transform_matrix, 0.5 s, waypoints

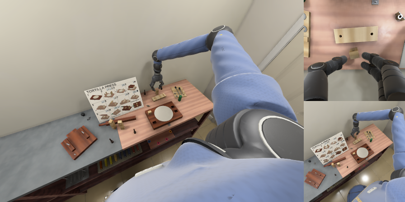R 816 -503 962, -1 0 -100, 16 99 0, 40, tips 0 -32 176, 15 30 178, -15 31 178. Base. Head -30 49. Camera 126 -48 1701, 57 -32 -76, -50 -87 0
matrix: -0.986 0.165 -0.009 0.816 0.165 0.986 -0.001 -0.503 0.008 -0.002 -1.000 0.962; gripper: 0.040; thumb: 0.000 -0.032 0.176; index: 0.015 0.030 0.178; middle: -0.015 0.031 0.178
base: 0.000 0.000 0.000
head: -0.520 0.850

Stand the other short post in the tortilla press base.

matrix: -0.986 0.165 -0.007 0.813 0.165 0.986 0.000 -0.503 0.007 -0.001 -1.000 0.938; thumb: 0.000 -0.032 0.177; index: 0.015 0.031 0.178
base: 0.000 0.000 -0.001
